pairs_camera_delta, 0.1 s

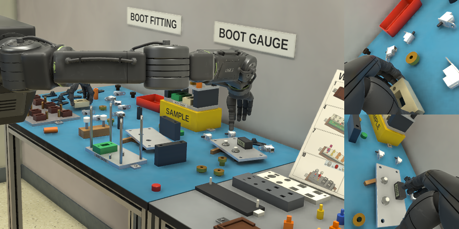R 165 21 1542, -4 96 27, 22 -26 94, 81, tips 13 -10 103, 18 89 104, 3 90 105, -11 90 102, -24 88 86. L -329 -45 2076, -3 96 27, -85 11 -52, 52, tips 14 -7 105, 18 -71 106, 3 -72 105, -10 -71 102, -23 -68 92. Base. Camera 549, 4 -96 -27

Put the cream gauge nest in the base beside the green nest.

R: position x=+0 y=+0 z=+0 | L: position x=+11 y=-27 z=-37 grip=-15 thumb thumb_x=+0 thumb_y=-16 thumb_z=-1 index index_x=+0 index_y=+9 index_z=+0 middle middle_x=+0 middle_y=+5 middle_z=+0 ring ring_x=+0 ring_y=+2 ring_z=+0 little little_x=+0 little_y=+0 little_z=+0 | base forward=+0 left=+0 turn_left=+0.0
